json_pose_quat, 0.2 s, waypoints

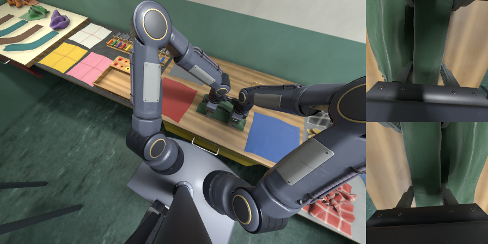R 406 -56 838, 1 0 -100, 100 5 1, 59. L 400 66 840, 1 0 -100, -100 -5 -1, 62. Base. Head 30 66. Camera 23 29 1464, 35 20 -91, 50 -87 0
{"right": {"position": [0.406, -0.056, 0.838], "rotation": [0.001, 0.688, 0.726, 0.003], "gripper": 0.059}, "left": {"position": [0.400, 0.066, 0.840], "rotation": [0.002, -0.725, 0.689, -0.002], "gripper": 0.062}, "base": [0.000, 0.000, 0.000], "head": [0.519, 1.154]}

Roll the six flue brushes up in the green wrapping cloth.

{"right": {"position": [0.407, -0.056, 0.836], "rotation": [0.000, 0.689, 0.725, -0.001], "gripper": 0.054}, "left": {"position": [0.401, 0.067, 0.837], "rotation": [0.001, -0.731, 0.682, 0.002], "gripper": 0.056}}
